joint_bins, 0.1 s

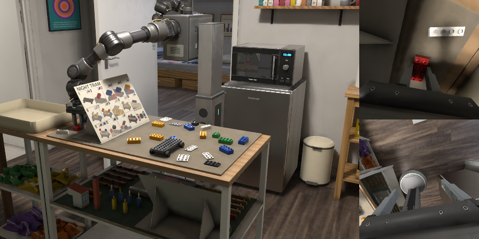R joints 118 35 -99 132 -80 22 -172, 404 -215 351, 0 0 -100, 0 -100 0, 110. L joints 73 77 -122 60 -44 19 -1, 316 753 29, 0 0 -100, 99 12 0, 31. Torso joints 822. Base. Camera -1041 2143 637, 45 -84 -29, -88 -47 0

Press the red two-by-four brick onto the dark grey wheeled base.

128 128 128 128 128 128 128 255 132 130 129 131 124 126 126 47 128 128 128 128
